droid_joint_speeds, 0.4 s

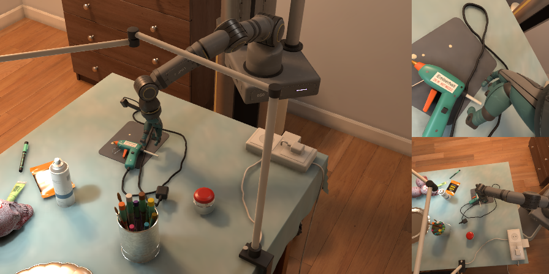R joints 43 65 -37 61 -139 -72 -35, 321 -471 38, 46 -32 -83, -55 64 -55, 35, tips 13 7 96, 13 74 98, 6 36 62. Torso joints 502. Camera 1631 -621 1188, -74 19 -65, 23 97 2

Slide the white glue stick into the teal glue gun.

[0.09, -0.03, 0.00, -0.03, 0.22, -0.16, 0.51, 0.26, 0.003, -0.027, 0.007, 0.001, 0.024, 0.003, 0.000, 0.000, 0.000, 0.000]
